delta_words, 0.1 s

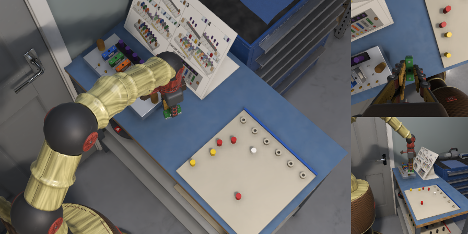R -53 1509 681, 1 100 -1, 41 -1 -91, 17. Camera 1658, -3 92 40, 100 3 0

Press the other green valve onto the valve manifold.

R left 35 up 2 away 43 ccw 7 close 17
